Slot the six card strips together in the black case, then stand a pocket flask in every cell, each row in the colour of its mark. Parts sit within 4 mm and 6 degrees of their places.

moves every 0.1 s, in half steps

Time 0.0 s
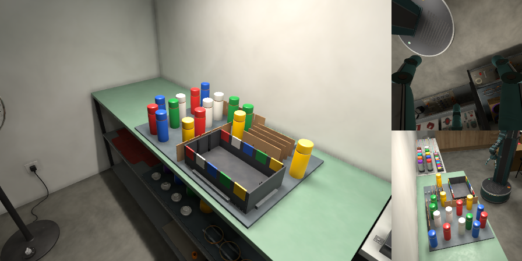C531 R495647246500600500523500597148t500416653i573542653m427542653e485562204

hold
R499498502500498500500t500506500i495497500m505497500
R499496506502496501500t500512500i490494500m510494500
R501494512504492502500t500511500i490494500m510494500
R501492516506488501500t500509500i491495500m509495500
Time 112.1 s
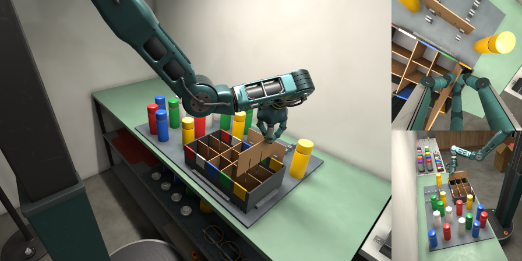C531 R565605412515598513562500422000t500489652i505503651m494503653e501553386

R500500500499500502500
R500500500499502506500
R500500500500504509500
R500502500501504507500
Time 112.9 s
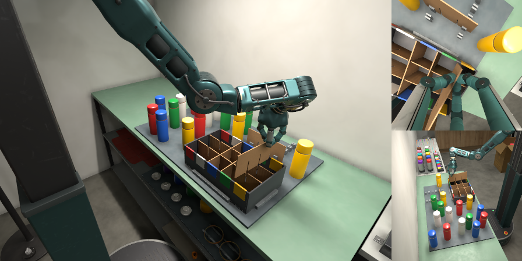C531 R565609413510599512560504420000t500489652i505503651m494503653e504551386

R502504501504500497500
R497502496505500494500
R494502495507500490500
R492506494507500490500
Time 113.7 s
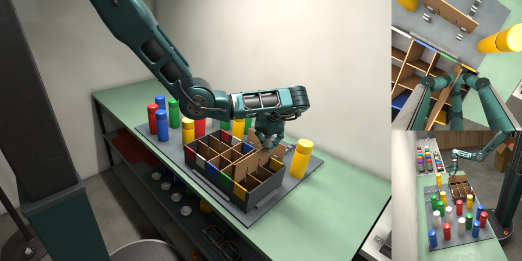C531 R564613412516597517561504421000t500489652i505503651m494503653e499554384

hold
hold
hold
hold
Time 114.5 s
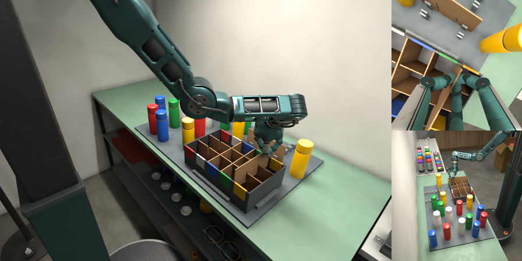C531 R564620412516597517561504421000t500489652i505503651m494503653e500554384

R500550500
R500554500
R500544500
R500530500
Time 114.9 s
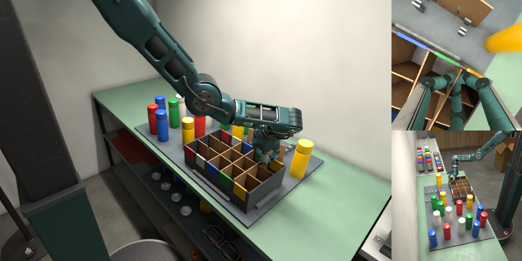C531 R564630412516597517561504421000t500489652i505503651m494503653e503552385

R500514500
hold
hold
hold
hold
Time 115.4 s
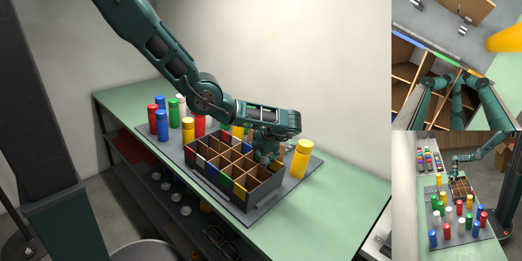C531 R564631412516597517561504421000t500489652i505503651m494503653e504551385

Rt500512494i487492491m516491490
Rt500499500i499500500m501500500
R500500500i501500500m499500500
Rt500499500i501501500m499501500
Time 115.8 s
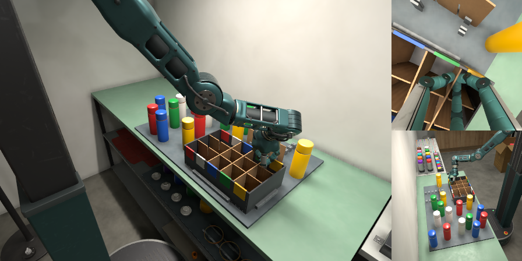C531 R564631412516597517561504421003t500487653i507504651m493504654e504551385

Rt500499499i501501499m499501499
Rt500498499i502501499m498501499
R500500500t500492499i508504500m489506499
R500494500t500485499i513507501m482510499
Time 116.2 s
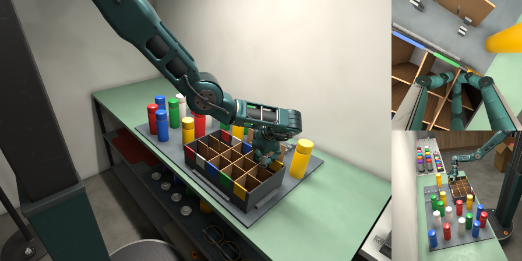C531 R564630412516597517561504421010t500481652i510506650m491505651e504551385

R498478499t500487500i515509502m477513499
R498462499502502501500t500494501i516509503m477513501
R500450509503512504500i514508503m480512502
R508446526505526504500i506504501m493504502
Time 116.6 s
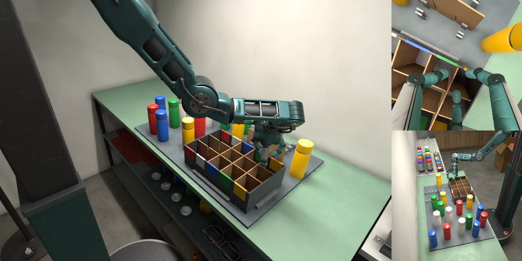C531 R565622413516597517556505417047t500472653i526515653m468518651e501553385

R511464545505544509500i499500500m504497502
R515482561506558512500m508495501
R519492567507566512500
R518494569509570513500i498499500m504498500
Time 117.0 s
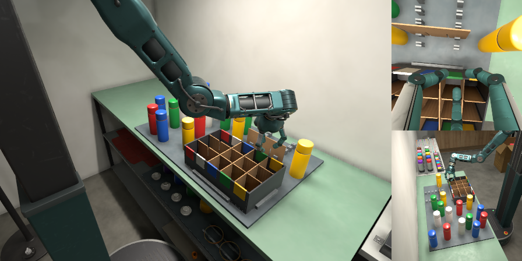C531 R568618425515598515518512402040t500472653i525514653m475515652e498555388

R519494567510570511500m502499500
R519494567511570510500
R519494567513570506500
R517494566513568506500
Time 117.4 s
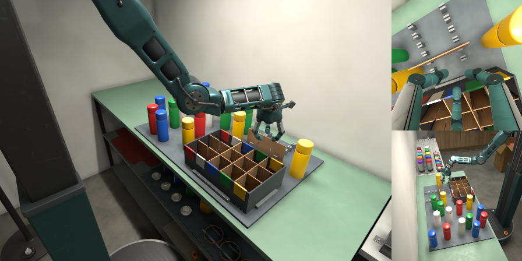C531 R572617439515598515469519407038t500472653i524514653m476514652e495556394

R515496565513568504500
R518498564513568504500
R516506559512562503500
R513514551513552502500
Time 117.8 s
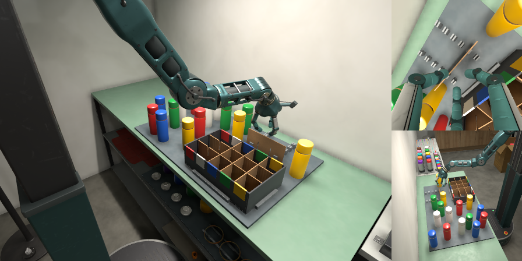C531 R575617451519597515431524432038t500472653i524514653m476514652e494555401

R507530532509532500500
R502538514504514500500
R501528503500504500500
hold
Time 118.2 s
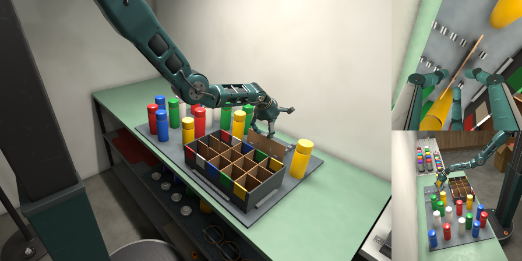C531 R576623455520597516424526440038t500472653i524514653m476514652e495554405

R501500498
hold
hold
hold
R500518500t500506500i495497500m504498500
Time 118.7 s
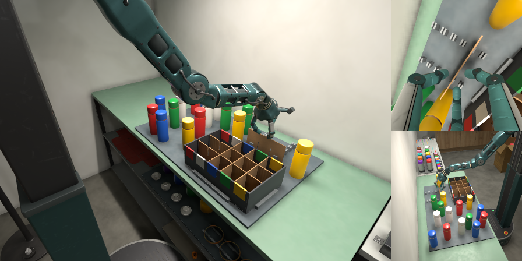C531 R576623454521597516424526440038t500472653i524514653m476514652e495554405

R499534502
R499542502t500506499i495497499m504498500
R500538500t500506499i495497499m504498500
R500522500t500506500i495497500m504498500
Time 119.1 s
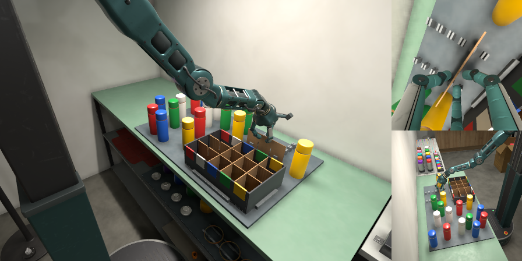C531 R576631455520597516424526440026t500480652i518510652m480511652e499550407

R501508498m504498500
Rt500505500i496498500m504498500
Rt500505500i495497500m504498500
Rt500505500m504498500
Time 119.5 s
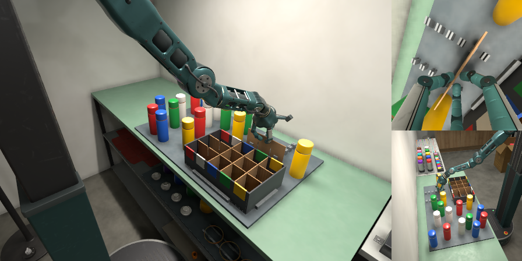C531 R576632454521597516424526440014t500486653i513508653m485509652e499550407

Rt500505500i496497500m504497500
Rt500503500i495497500m504497500
Rt500500499i495497500m504497500
Ri494496499m505497500
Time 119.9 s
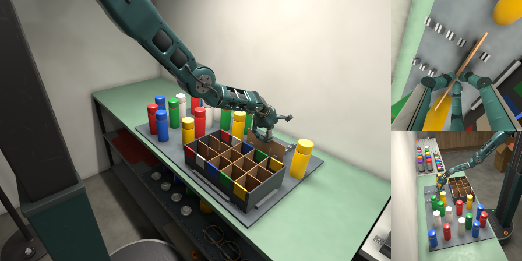C531 R576632454521597516424526440007t500488653i510506654m489506653e499550407

Rt500500499i494497499m505497500
Rm505497500
Rt500505498i493496496m506497497
Rt500514492i482490487m516491488
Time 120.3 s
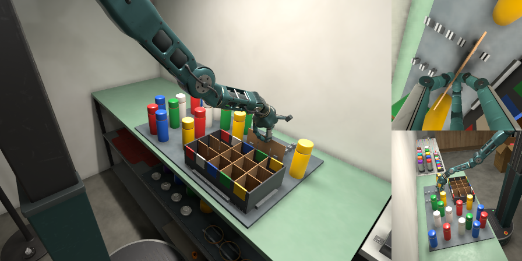C531 R576632454520597516424526440002t500487653i507504654m493504653e499550407

Rt500522487i473484478m525486479
Rt500524485i471483475m527485477
R501490503e502488501
R501476503e502474501
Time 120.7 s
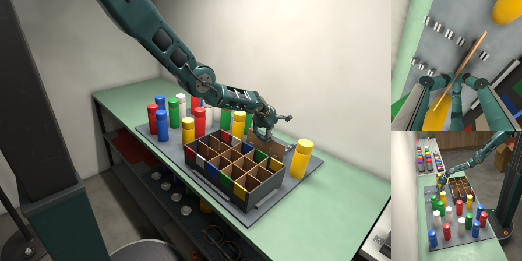C531 R576631454520597516424525440000t500488652i505503653m495503651e500549407

R503466504e500468500
R502474501e498476499
hold
hold
